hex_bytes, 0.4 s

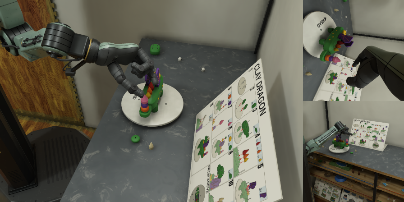R -18 511 596, 66 54 -51, 61 0 79, 27, tips 19 24 149, 20 88 150, 8 52 89, -13 49 80. Base. Camera 715, 0 69 72, 100 1 0

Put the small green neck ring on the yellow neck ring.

A5D5D98D24F07E560CC4A800800800800800800800800800800800800800800800
